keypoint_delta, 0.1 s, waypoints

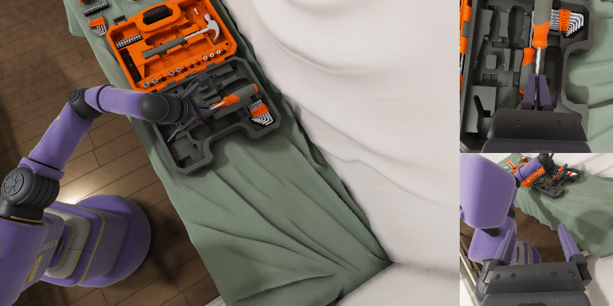R -349 467 -196, 27 38 89, 95 1 -30, 68. L -46 696 318, 59 75 32, 47 0 -88, 5. Camera 772, 3 96 27, 100 -3 0

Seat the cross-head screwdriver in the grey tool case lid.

R500500500500500500499500500 L483505548496502505500502496
